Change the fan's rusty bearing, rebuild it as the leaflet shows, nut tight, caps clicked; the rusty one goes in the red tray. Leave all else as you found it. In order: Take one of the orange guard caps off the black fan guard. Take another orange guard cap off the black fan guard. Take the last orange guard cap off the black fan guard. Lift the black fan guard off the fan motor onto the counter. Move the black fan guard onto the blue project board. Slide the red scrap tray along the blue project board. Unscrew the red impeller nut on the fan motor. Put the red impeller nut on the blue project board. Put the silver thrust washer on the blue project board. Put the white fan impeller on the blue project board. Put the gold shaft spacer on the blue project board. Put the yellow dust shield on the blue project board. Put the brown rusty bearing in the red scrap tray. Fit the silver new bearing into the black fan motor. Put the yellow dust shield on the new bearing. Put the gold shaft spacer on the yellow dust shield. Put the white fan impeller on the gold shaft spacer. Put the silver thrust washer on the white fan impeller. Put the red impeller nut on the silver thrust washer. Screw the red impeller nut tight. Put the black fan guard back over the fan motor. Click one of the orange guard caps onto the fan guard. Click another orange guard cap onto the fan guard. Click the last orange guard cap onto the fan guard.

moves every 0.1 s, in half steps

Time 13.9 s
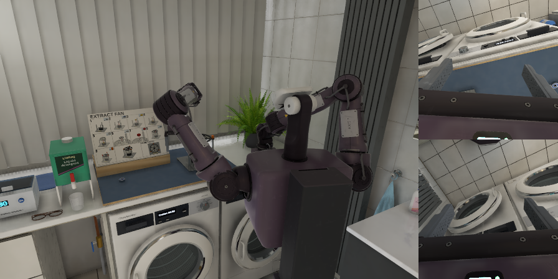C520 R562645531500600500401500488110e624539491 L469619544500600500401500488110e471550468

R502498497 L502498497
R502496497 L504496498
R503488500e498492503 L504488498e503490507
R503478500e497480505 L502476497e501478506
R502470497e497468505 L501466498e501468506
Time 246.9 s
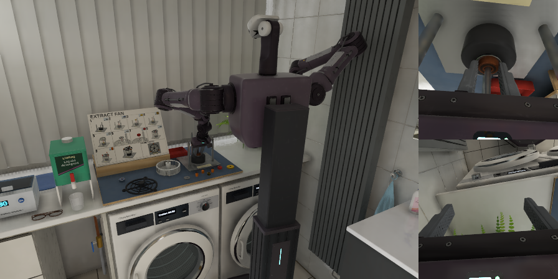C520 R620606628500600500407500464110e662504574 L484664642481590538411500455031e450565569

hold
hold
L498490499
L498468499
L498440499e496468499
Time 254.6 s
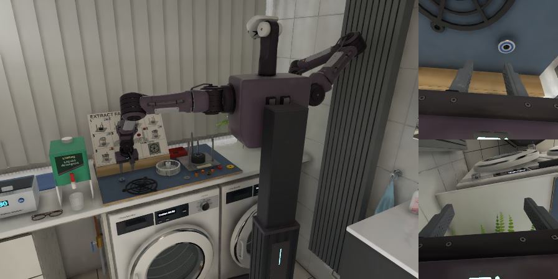C520 R619606628500600500407500464110e662504574 L388665584481591537410500456047e430557503

L451530472
L472516485
hold
L501498496
L502496497
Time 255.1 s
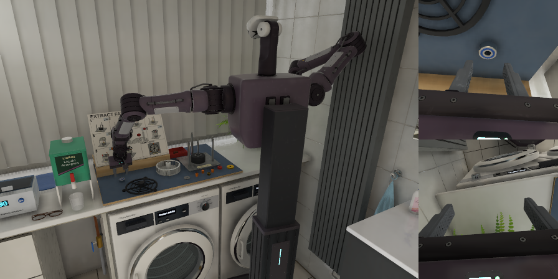C520 R619606628500600500407500464110e662504574 L383669582481591538410500456047e430558506

hold
hold
L503498500
L503498502
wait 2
L504496498
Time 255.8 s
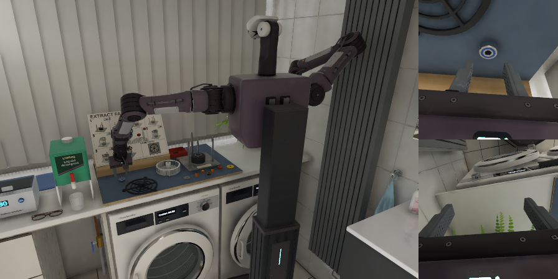C520 R619606628500600500407500464110e662504574 L383669582481591537410500456047e430558506

hold
L503500500
L503516500
L503534500
L504538501
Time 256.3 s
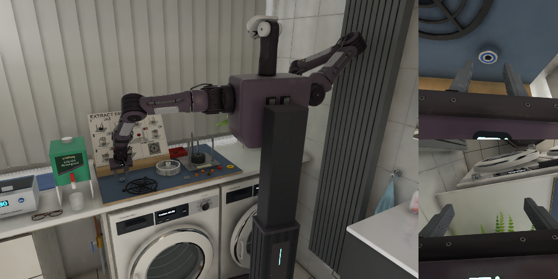C520 R619606628500600500407500464110e662504574 L383673582481591537410500455047e429560509

L503532500502500501500
L504518498
hold
hold
hold
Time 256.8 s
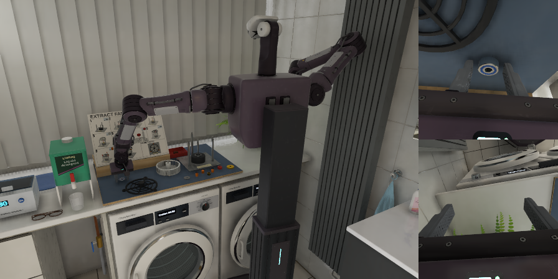C520 R619606628500600500407500464110e662504574 L383678582481590538410500455047e429561512

L503498500500500500460
L502498501500500500460
L501498498500500500460
hold
L502496497500500500465
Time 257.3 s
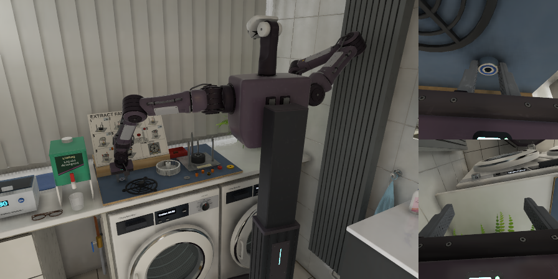C520 R619606628500600500407500464110e662504574 L383678582481591538410500455031e429561512

hold
L506494502
L524486512
L544474524
L563462535
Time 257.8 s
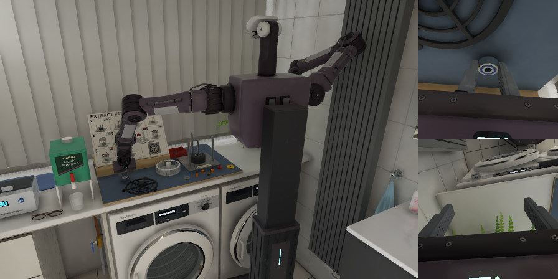C520 R619606628500600500407500464110e662504574 L388675585481591538410500456030e429560510

L576456542
L582454546
L582454546
L584454548
L584456548e495494521
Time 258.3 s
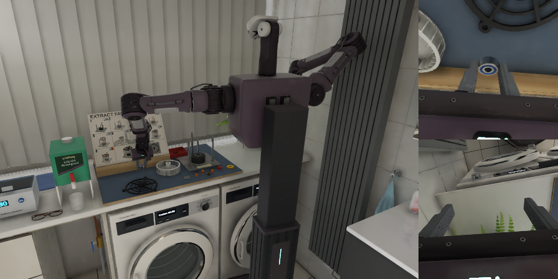C520 R619606628500600500407500464110e662504574 L410663598481591538411500455030e429558508

L584456548e496492534
L584456548
L584458548
L584458548
L582458546
